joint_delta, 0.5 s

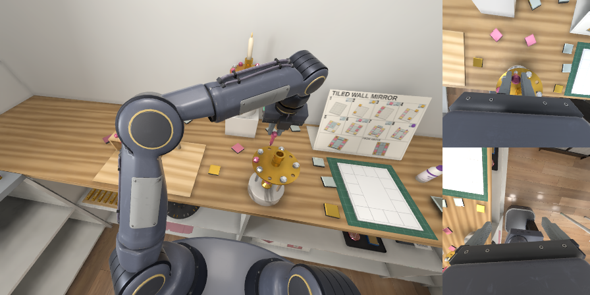R joints -3 -32 -27 88 -35 110 41, 118 -484 1192, 0 0 -100, -98 -21 0, 110. L joints -39 42 20 63 -37 86 58, 461 -112 1136, 26 0 -97, 0 -100 0, 19. Torso joints 494. Base. Head 8 49. Camera 49 9 1505, 65 9 -75, 14 -99 0

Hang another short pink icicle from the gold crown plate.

R500500499500500500500500 L506496500517502484505495 B500500500
